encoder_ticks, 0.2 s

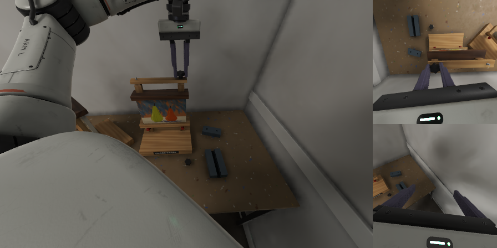R joints 15 137 49 136 -50 70 -111, 315 -179 1242, 64 0 -77, 0 -100 0, 128. L joints 129 53 -114 75 -70 103 71, 491 395 1138, 0 0 -100, -77 64 0, 30. Torso joints 376. Base. Head 41 45. Camera 132 53 1347, 53 46 -71, 65 -76 0
2222,3609,2610,3595,1479,2844,783,128,3513,2650,753,2906,1251,3225,2851,30,376,0,0,2048,2513,2560

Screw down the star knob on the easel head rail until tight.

2222,3609,2610,3596,1478,2844,784,128,3501,2652,772,2906,1242,3233,2521,25,376,0,0,2048,2513,2560
